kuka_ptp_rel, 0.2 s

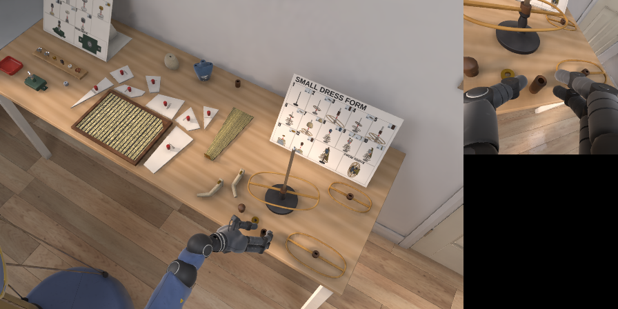R joints 7 34 -33 104 12 -51 106, 821 -287 821, 81 -7 -58, 15 -93 32, 45, tips 0 -34 177, 15 33 178, -15 33 178. Torso joints 856. Base. Camera 488 -630 2087, 28 44 -85, 84 -54 0

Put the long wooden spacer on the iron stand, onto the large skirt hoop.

PTP_REL {A1 0.62, A2 -0.51, A3 -0.24, A4 -1.68, A5 -0.21, A6 0.98, A7 0.11}
GRIP(44.4)
SET_torso({t1 -0.9})
